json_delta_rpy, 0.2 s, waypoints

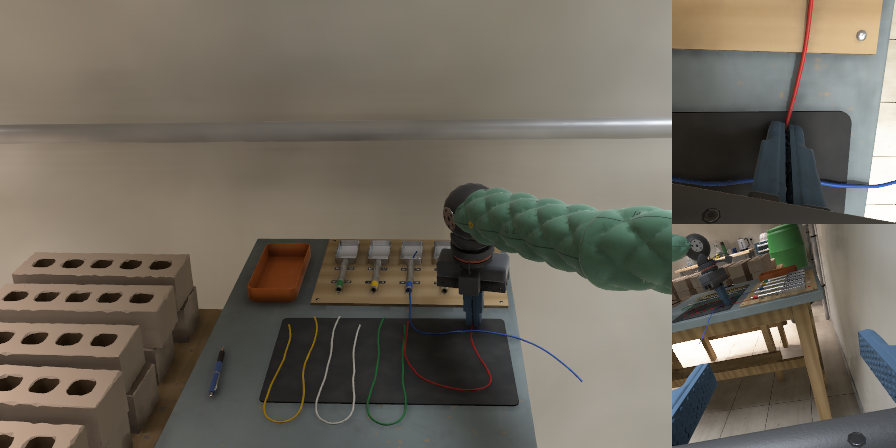R 474 -50 931, 56 83 -7, 83 -56 -3, 110. L 634 612 836, 10 -13 -99, -77 -63 0, 2. Camera -309 1452 1544, 79 -48 -39, -54 -84 -5

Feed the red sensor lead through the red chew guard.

{"right": {"position": {"x": 0.0, "y": 0.0, "z": 0.1}, "rotation": {"roll": 0.1, "pitch": -0.1, "yaw": 0.0}}, "left": {"position": {"x": 5.8, "y": -7.3, "z": 6.9}, "rotation": {"roll": -0.1, "pitch": 0.1, "yaw": 0.5}, "grip": 0.00}}
